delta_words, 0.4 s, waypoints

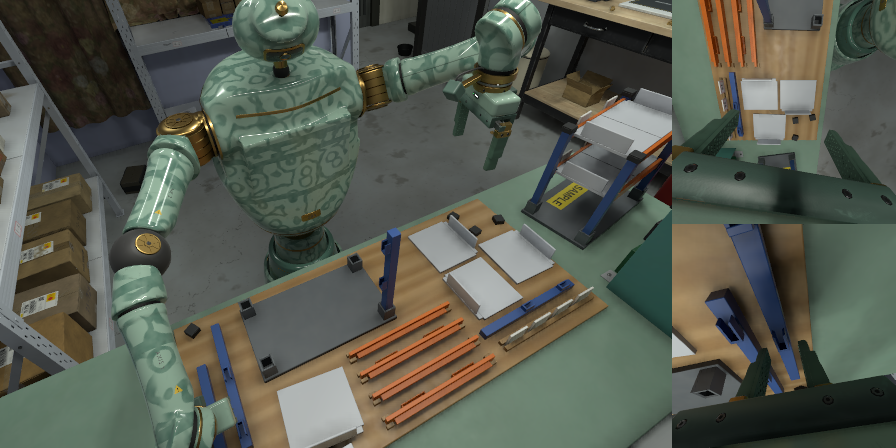R -280 755 220, -19 91 38, -90 0 -44, 36. L 248 406 598, -1 100 1, -25 -1 97, 110. Base. Camera 813, -3 71 70, 100 5 0

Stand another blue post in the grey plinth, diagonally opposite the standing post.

R right 1 down 10 tipaway 0 L right 0 B500500500
